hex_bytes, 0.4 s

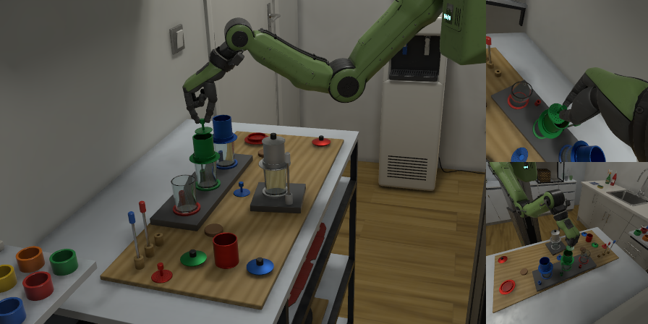R -132 482 1302, 1 100 0, -100 1 1, 1, tips 15 36 125, 16 58 126, 7 44 67, -10 41 59. Base. Camera 709, -3 42 91, 100 6 0

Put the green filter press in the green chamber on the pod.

74B83F8777FB7F4883FFF800800800800800800800800800800800800800800800
